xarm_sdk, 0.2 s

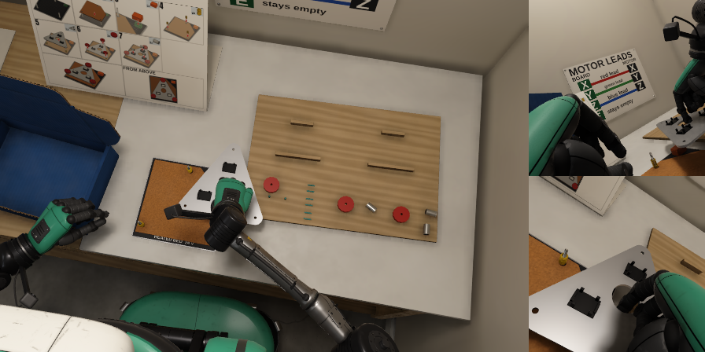R 386 -109 72, -7 14 -99, 99 -6 -8, 35, tips 15 11 124, 15 78 125, 6 45 63, -11 43 56, -22 42 51. L 315 130 133, 43 -63 -65, -60 34 -73, 0, tips 15 -36 125, 16 -57 125, 6 -44 74, -10 -40 66, -22 -39 60. Base. Camera 124 -239 1146, 30 4 -95, 12 -99 0
right.set_servo_cartesian([386.4, -109.2, 71.8, -175.5, -8.0, 85.7])
right.set_gripper_position(314)
right.move_thumb(15.4, 10.9, 124.4)
right.move_index(15.1, 78.0, 125.3)
right.move_middle(6.2, 44.8, 62.8)
right.move_ring(-10.5, 43.4, 55.6)
right.move_little(-22.1, 41.6, 50.8)
left.set_servo_cartesian([314.6, 130.2, 133.1, -131.5, -13.2, -134.1])
left.set_gripper_position(0)
left.move_thumb(14.9, -36.3, 124.5)
left.move_index(15.9, -57.0, 125.3)
left.move_middle(6.2, -43.9, 74.0)
left.move_ring(-9.7, -40.3, 66.1)
left.move_little(-21.7, -39.3, 59.9)
base.move(0.0, 0.0, 0.0)

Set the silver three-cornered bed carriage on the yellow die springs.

right.set_servo_cartesian([369.0, -66.0, 72.8, -175.6, -8.0, 85.8])
right.set_gripper_position(181)
right.move_thumb(16.0, 22.0, 123.5)
right.move_index(16.0, 67.2, 123.6)
right.move_ring(-10.7, 43.7, 55.4)
right.move_little(-21.7, 41.5, 50.8)
left.set_servo_cartesian([314.4, 130.4, 133.4, -131.6, -13.1, -134.0])
left.move_thumb(15.1, -35.8, 124.4)
left.move_index(15.5, -57.3, 125.3)
left.move_middle(6.2, -43.7, 74.3)
left.move_ring(-9.8, -40.3, 66.2)
left.move_little(-21.5, -39.3, 60.0)
base.move(0.0, -0.2, 0.0)
